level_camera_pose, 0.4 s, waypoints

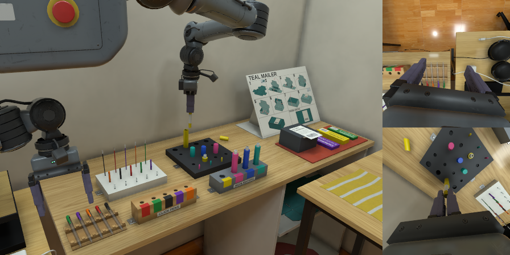R 6 430 1161, 0 100 0, -6 0 -100, 11. L -275 454 589, 15 97 -19, -93 7 -37, 94. Base. Camera 624, 1 40 92, 100 -2 0
R502608540500600500494500400011 L431613397515597481407507463094 B500500500

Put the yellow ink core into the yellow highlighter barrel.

R498609541500600500506500400009
